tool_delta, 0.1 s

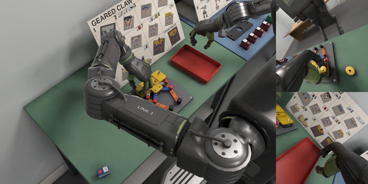R 270 839 831, 0 100 -1, -86 0 50, 36, tips 15 21 124, 23 72 126, 7 72 125, -10 40 66, -21 39 60. L 8 852 609, 0 100 -1, -93 0 38, 18, tips 17 -27 124, 23 -59 125, 6 -62 124, -10 -42 56, -22 -42 51. Base. Camera 915, 0 82 57, 100 0 0

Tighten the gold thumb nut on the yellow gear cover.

R499500500500500500501t500500500i500500500m500500500r500500500l500500500 L499498501500501546485t497481494i499507497m500507498r500500501l500500500 B500500500
